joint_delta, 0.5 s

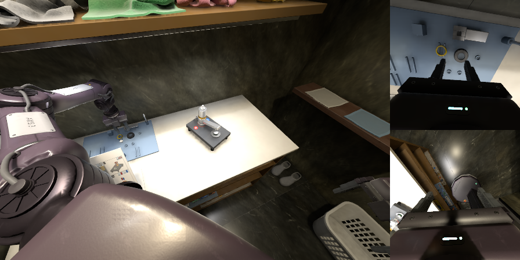R joints 157 66 -144 131 -84 24 -156, 355 -300 294, 0 0 -100, -87 -50 0, 110. L joints 94 81 -122 60 -66 14 -55, 359 665 79, 0 -1 -100, 80 -60 0, 46. Torso joints 817. Base. Camera 122 39 683, 56 31 -77, 48 -88 0

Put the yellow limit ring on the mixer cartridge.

R500500500499500500499500 L435490495423546558586500 B500500500
